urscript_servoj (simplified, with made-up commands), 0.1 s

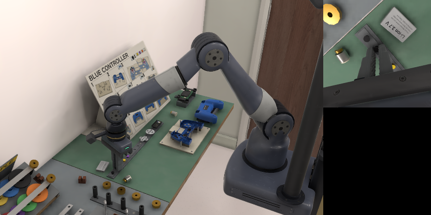R joints -37 49 68 0 64 -31, 492 325 21, -1 0 -100, 93 -38 -1, 9. Torso joints 459. Base. Camera -60 1180 858, 36 -78 -51, -90 -44 4
servoj([-0.6421, 0.8577, 1.1841, 0.0034, 1.1094, -0.5454])
rq_move(233)
set_torso([0.459])
set_base([0.000, 0.000, 0.0000])

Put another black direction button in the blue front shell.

servoj([-0.6424, 0.8390, 1.1772, 0.0034, 1.1347, -0.5450])
rq_move(239)
